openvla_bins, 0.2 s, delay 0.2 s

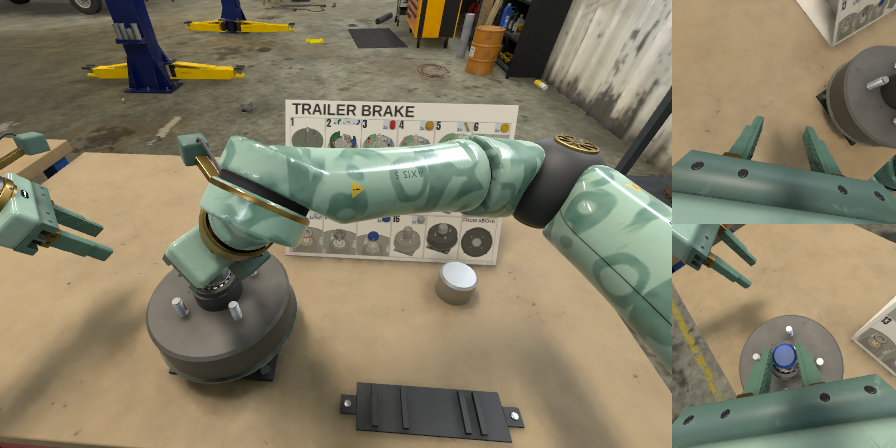R -163 44 399, -53 32 79, 56 -57 61, 31. L -370 25 483, 38 42 83, 64 52 -56, 56. Base. Head -12 42. Camera 1299, 0 -74 -67

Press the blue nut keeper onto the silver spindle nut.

129 124 123 128 128 128 46 128 128 128 128 128 128 129 128 128 128 128 128
